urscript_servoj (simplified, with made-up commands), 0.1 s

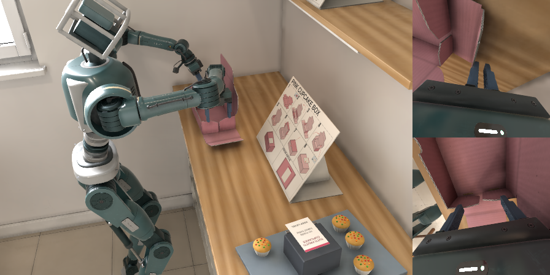R joints 94 8 -103 79 -83 78 -19, 478 17 79, 0 1 -100, 100 -2 0, 84. L joints 96 72 -108 101 -91 53 -151, 507 355 78, 37 -19 -91, 3 98 -19, 12. Torso joints 429. Base. Camera 37 -1446 984, 21 81 -55, 95 -29 -7
right: servoj([1.6440, 0.1448, -1.7956, 1.3817, -1.4493, 1.3698, -0.3320])
right: rq_move(61)
left: servoj([1.6789, 1.2542, -1.8843, 1.7594, -1.5874, 0.9284, -2.6319])
left: rq_move(226)
set_torso([0.429])
set_base([0.000, 0.000, 0.0000])

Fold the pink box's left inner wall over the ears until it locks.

right: servoj([1.6262, 0.1422, -1.8136, 1.3827, -1.4629, 1.3567, -0.3302])
right: rq_move(60)
left: servoj([1.7031, 1.2552, -1.8613, 1.8512, -1.6537, 0.9283, -2.5077])
set_torso([0.428])
set_base([0.000, 0.000, 0.0005])
